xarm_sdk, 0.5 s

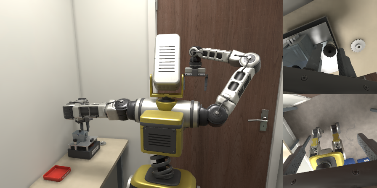R 322 -114 465, 0 0 -100, 0 -100 0, 110. L 293 625 138, 0 0 -100, 86 -52 0, 32. Base. Camera -868 -159 707, 93 29 -23, 29 -96 -2
right.set_servo_cartesian([322.0, -113.6, 465.3, -179.9, 0.0, 0.0])
right.set_gripper_position(850)
left.set_servo_cartesian([293.4, 625.4, 137.9, 179.9, -0.1, 58.9])
left.set_gripper_position(244)
base.move(0.0, 0.0, 0.0)

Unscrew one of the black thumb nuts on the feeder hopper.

right.set_servo_cartesian([322.0, -113.5, 465.4, -179.9, 0.0, 0.0])
left.set_servo_cartesian([293.3, 625.0, 137.7, 180.0, 0.0, -4.9])
